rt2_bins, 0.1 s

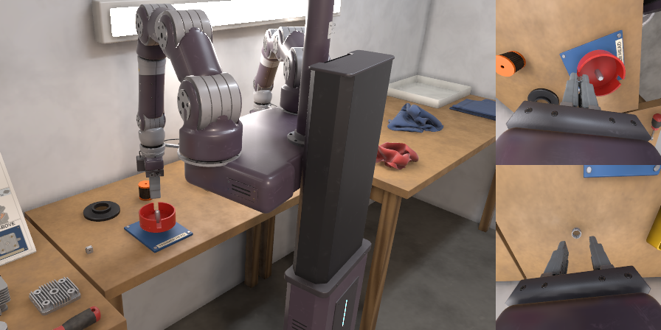R 435 -546 876, 0 1 -100, 0 100 1, 42. L 392 43 904, -1 1 -100, -78 63 1, 9. Base. Camera -506 846 1558, 53 -74 -43, -80 -59 4

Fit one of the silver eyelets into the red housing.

0 128 128 128 128 128 128 142 128 128 124 128 128 128 255 128 128 128
